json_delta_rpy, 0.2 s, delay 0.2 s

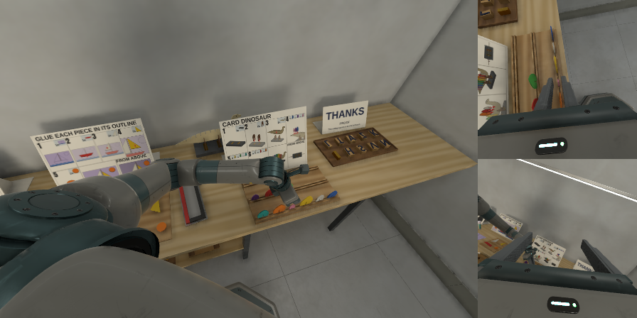R 396 -362 646, 50 86 -7, 85 -48 21, 128. L 544 8 118, 35 -36 -86, -72 -69 0, 22. Base. Head 27 49. Camera 123 34 775, 58 30 -76, 46 -89 0

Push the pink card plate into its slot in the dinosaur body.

{"left": {"position": {"x": 0.4, "y": 0.0, "z": -20.7}}}
